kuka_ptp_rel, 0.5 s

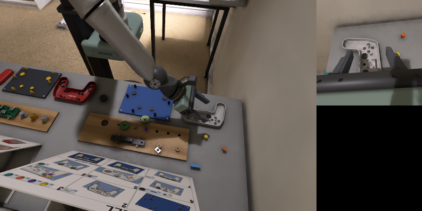R joints 85 49 42 113 103 16 19, 511 -373 71, 82 -1 -58, -2 -100 0, 70. Torso joints 443. Base. Camera 415 -742 615, -11 54 -83, 98 20 0

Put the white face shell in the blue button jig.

PTP_REL {A1 -4.09, A2 3.41, A3 -5.62, A4 -0.56, A5 7.94, A6 4.03, A7 -9.32}
